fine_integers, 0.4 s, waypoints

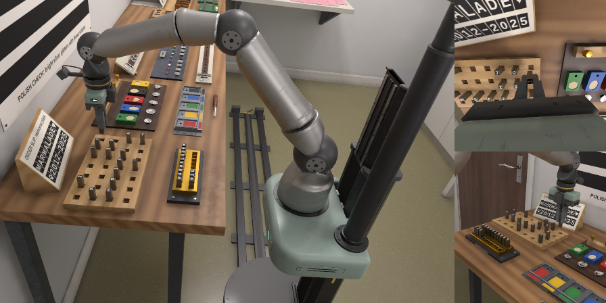R 632 -112 81, 0 0 -100, 6 -100 0, 11. Base. Camera 351 773 687, -8 -79 -60, -99 1 11
63220,-11211,8067,-31386,-937,-4,1085,0,0,0

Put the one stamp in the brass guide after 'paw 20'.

56823,-8104,10354,-30676,-6717,-45,0,3,-21,0
